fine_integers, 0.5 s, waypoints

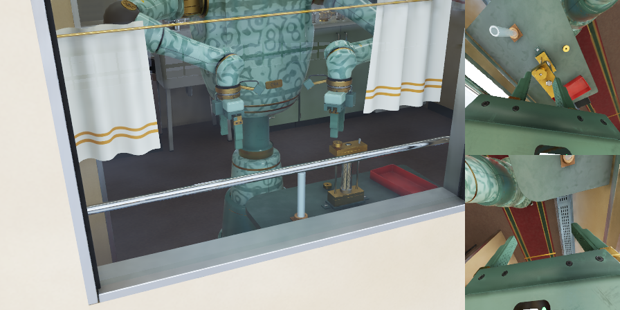R 291 -216 240, 0 1 -100, 100 -7 0, 110. L 393 68 241, -1 0 -100, -62 78 0, 44. Base. Camera 1544 -742 778, -84 36 -40, 40 91 -4
29098,-21625,24038,-22935,-21359,-192,11000,39297,6786,24149,10365,-29603,-25,4379,0,0,0

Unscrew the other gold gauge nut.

29098,-21602,24039,-22937,-21358,-193,11000,39649,6584,24209,8885,-30085,-11,4379,3,11,0
